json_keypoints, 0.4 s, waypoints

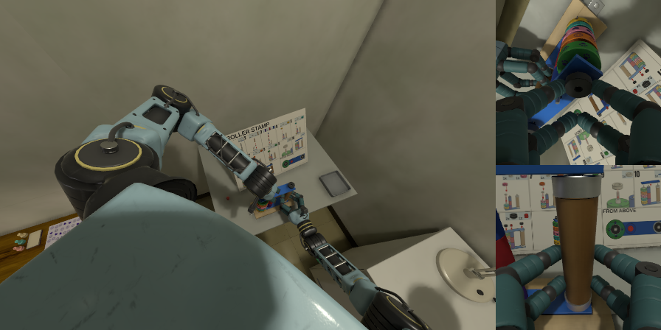R 435 84 71, 50 85 -14, 86 -50 0, 25, tips 19 -21 130, 19 20 130, -19 19 129, -19 -19 130. L 348 152 185, 33 5 -94, -13 99 0, 21, tips 19 19 130, 19 -19 131, -19 -8 127, -19 6 126. Base. Head 39 58. Camera 107 44 786, 41 34 -85, 63 -77 0
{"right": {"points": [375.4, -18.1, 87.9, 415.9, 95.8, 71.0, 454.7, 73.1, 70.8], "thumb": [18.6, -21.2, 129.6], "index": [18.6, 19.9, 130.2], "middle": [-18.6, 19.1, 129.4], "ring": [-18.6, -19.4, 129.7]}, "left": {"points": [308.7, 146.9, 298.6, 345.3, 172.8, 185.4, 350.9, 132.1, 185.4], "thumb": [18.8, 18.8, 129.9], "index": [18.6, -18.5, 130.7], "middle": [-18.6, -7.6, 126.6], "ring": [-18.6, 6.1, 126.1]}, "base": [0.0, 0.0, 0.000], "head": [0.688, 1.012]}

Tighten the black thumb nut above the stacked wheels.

{"right": {"points": [375.5, -17.9, 87.7, 422.6, 92.3, 71.0, 448.2, 77.3, 71.0], "thumb": [18.6, -4.0, 123.4], "index": [18.6, -11.1, 114.2], "middle": [-18.6, -9.2, 115.5], "ring": [-18.6, 8.6, 115.7]}, "left": {"points": [317.6, 169.2, 298.3, 351.4, 145.8, 184.8, 330.7, 130.2, 184.8], "thumb": [18.8, 9.3, 126.8], "index": [18.6, -2.4, 124.6], "middle": [-18.6, -4.8, 125.5], "ring": [-18.6, 4.1, 125.1]}, "base": [0.0, -0.3, 0.001], "head": [0.685, 1.012]}
